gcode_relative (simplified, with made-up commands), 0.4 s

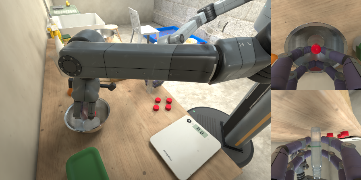R 561 308 56, 4 88 -47, -100 5 0, 25, tips 22 -21 175, 22 22 175, -22 22 175, -22 -22 175. L 740 611 80, 21 12 -97, -49 87 0, 21, tips 22 20 175, 22 -20 176, -22 -6 171, -22 8 171. Camera 454 852 490, 25 -70 -67, -94 -35 2

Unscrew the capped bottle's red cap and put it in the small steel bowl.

T1 G91 G1 X-0.1 Y0.1 Z0.0 A0.0 B0.0 C0.0 S9.8
T2 G91 G1 X2.8 Y1.8 Z-38.0 A0.3 B-0.1 C0.0 S6.4
